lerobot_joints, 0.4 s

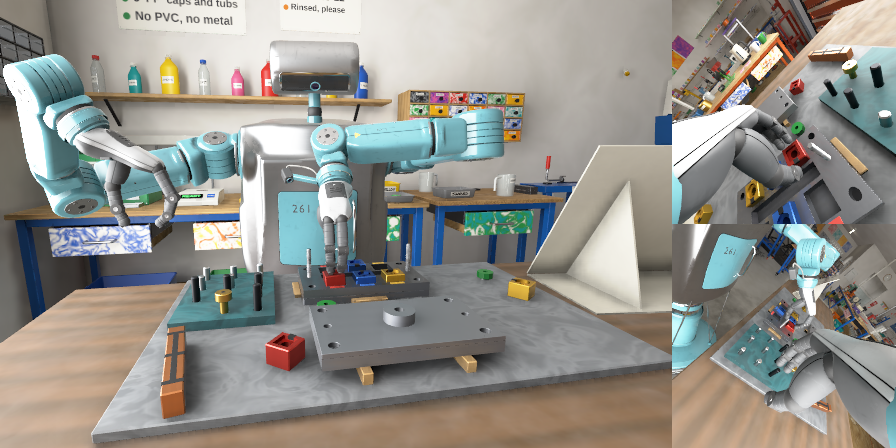R joints 66 63 -22 104 112 -102 -43, 429 -315 1036, 0 0 -100, 9 100 0, 41, tips 15 19 124, 24 75 125, 6 75 125. L joints 108 12 -93 118 58 -96 105, 447 -16 952, 2 1 -100, -100 1 -2, 36, tips 14 -21 124, 24 -73 125, 7 -72 125. Torso joints 232. Base. Camera 1033 -118 1136, -96 18 -19, 18 98 0
{"right_j1.pos": 65.6, "right_j2.pos": 62.9, "right_j3.pos": -22.3, "right_j4.pos": 104.2, "right_j5.pos": 111.9, "right_j6.pos": -102.2, "right_j7.pos": -42.8, "right_grip.pos": 43, "right_thumb_x.pos": 15.0, "right_thumb_y.pos": 19.2, "right_thumb_z.pos": 124.3, "right_index_x.pos": 23.8, "right_index_y.pos": 75.2, "right_index_z.pos": 125.2, "right_middle_x.pos": 6.4, "right_middle_y.pos": 75.2, "right_middle_z.pos": 125.2, "left_j1.pos": 108.1, "left_j2.pos": 11.7, "left_j3.pos": -93.0, "left_j4.pos": 118.3, "left_j5.pos": 58.4, "left_j6.pos": -96.4, "left_j7.pos": 104.7, "left_grip.pos": 38, "left_thumb_x.pos": 14.2, "left_thumb_y.pos": -21.4, "left_thumb_z.pos": 124.4, "left_index_x.pos": 23.7, "left_index_y.pos": -72.5, "left_index_z.pos": 125.1, "left_middle_x.pos": 6.7, "left_middle_y.pos": -72.4, "left_middle_z.pos": 124.8, "t1.pos": 232.1, "forward.pos": 0.0, "left.pos": 0.0, "turn_left.pos": 0.0}

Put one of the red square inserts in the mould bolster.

{"right_j1.pos": 65.5, "right_j2.pos": 62.9, "right_j3.pos": -22.4, "right_j4.pos": 104.2, "right_j5.pos": 111.9, "right_j6.pos": -102.2, "right_j7.pos": -42.8, "right_grip.pos": 43, "right_thumb_x.pos": 15.1, "right_thumb_y.pos": 18.4, "right_thumb_z.pos": 124.3, "right_index_x.pos": 23.8, "right_index_y.pos": 75.6, "right_index_z.pos": 125.2, "right_middle_x.pos": 6.5, "right_middle_y.pos": 75.2, "right_middle_z.pos": 125.2, "left_j1.pos": 106.7, "left_j2.pos": 11.5, "left_j3.pos": -92.8, "left_j4.pos": 120.9, "left_j5.pos": 58.9, "left_j6.pos": -97.6, "left_j7.pos": 107.3, "left_grip.pos": 43, "left_thumb_x.pos": 14.6, "left_thumb_y.pos": -18.0, "left_thumb_z.pos": 124.3, "left_index_x.pos": 23.7, "left_index_y.pos": -74.5, "left_index_z.pos": 125.1, "left_middle_x.pos": 6.7, "left_middle_y.pos": -74.4, "left_middle_z.pos": 124.8, "t1.pos": 232.1, "forward.pos": 0.1, "left.pos": 0.0, "turn_left.pos": 0.0}
